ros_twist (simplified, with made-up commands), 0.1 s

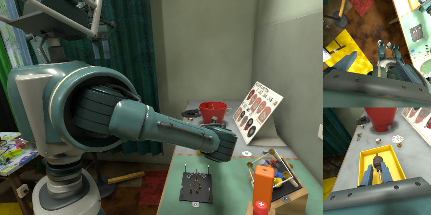R 642 -17 58, 58 62 -53, 73 -68 0, 24. L 247 252 523, 0 0 -100, 0 -100 0, 110. Base. Camera -67 -610 541, 55 77 -30, 80 -60 -8

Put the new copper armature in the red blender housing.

right_twist: {linear: {x: -0.054, y: -0.061, z: 0.120}, angular: {x: 0.00, y: 0.00, z: 0.00}}
right_gripper: {position: 0.024}
left_twist: {linear: {x: 0.000, y: 0.000, z: 0.000}, angular: {x: 0.00, y: 0.00, z: 0.00}}
left_gripper: {position: 0.110}
cmd_vel: {linear: {x: 0.000, y: 0.000}, angular: {z: 0.00}}
